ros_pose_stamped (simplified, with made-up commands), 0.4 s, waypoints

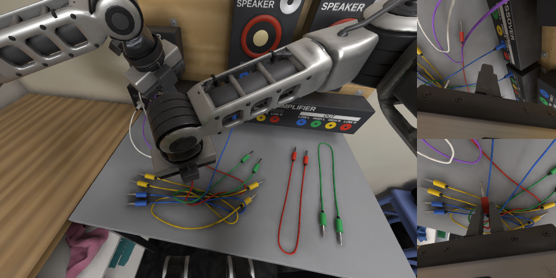R 316 47 898, 23 2 -97, 31 -95 5, 12. L 471 87 998, 31 -20 -93, 64 -68 36, 0. Base. Head 0 49. Camera 118 0 1244, 66 0 -75, 0 -100 0
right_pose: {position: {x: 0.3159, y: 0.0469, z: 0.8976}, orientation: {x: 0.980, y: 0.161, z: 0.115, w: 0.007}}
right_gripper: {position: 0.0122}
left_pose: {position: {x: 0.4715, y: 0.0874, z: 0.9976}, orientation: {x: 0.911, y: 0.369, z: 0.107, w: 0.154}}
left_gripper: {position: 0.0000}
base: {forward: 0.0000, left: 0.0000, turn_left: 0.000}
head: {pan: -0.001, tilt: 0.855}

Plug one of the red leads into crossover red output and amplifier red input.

right_pose: {position: {x: 0.3208, y: -0.0518, z: 0.9150}, orientation: {x: 0.987, y: 0.068, z: 0.141, w: 0.021}}
right_gripper: {position: 0.0000}
left_pose: {position: {x: 0.4382, y: 0.0749, z: 0.9664}, orientation: {x: 0.913, y: 0.402, z: 0.034, w: 0.061}}
